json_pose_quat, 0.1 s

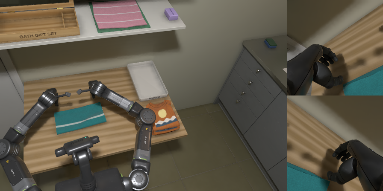R 726 -112 104, 13 5 -99, 99 0 13, 43, tips 15 18 124, 21 76 125, 4 76 125, -12 77 122, -28 78 109. L 719 107 103, 13 -5 -99, -99 -4 -13, 43, tips 14 -18 124, 21 -76 125, 4 -76 125, -13 -76 122, -28 -79 109. Base. Camera -228 -37 1244, 58 -26 -77, -30 -95 9
{"right": {"position": [0.726, -0.112, 0.104], "rotation": [0.029, 0.703, 0.707, 0.066], "gripper": 0.043, "thumb": [0.015, 0.018, 0.124], "index": [0.021, 0.076, 0.125], "middle": [0.004, 0.076, 0.125], "ring": [-0.012, 0.077, 0.122], "little": [-0.028, 0.078, 0.109]}, "left": {"position": [0.719, 0.107, 0.103], "rotation": [0.030, -0.718, 0.693, -0.065], "gripper": 0.043, "thumb": [0.014, -0.018, 0.124], "index": [0.021, -0.076, 0.125], "middle": [0.004, -0.076, 0.125], "ring": [-0.013, -0.076, 0.122], "little": [-0.028, -0.079, 0.109]}, "base": [0.000, 0.000, 0.000]}

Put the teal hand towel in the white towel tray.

{"right": {"position": [0.722, -0.110, 0.103], "rotation": [0.020, 0.719, 0.693, 0.058], "middle": [0.004, 0.077, 0.125]}, "left": {"position": [0.713, 0.103, 0.101], "rotation": [0.019, -0.706, 0.706, -0.055], "thumb": [0.015, -0.019, 0.124], "index": [0.021, -0.075, 0.125]}}
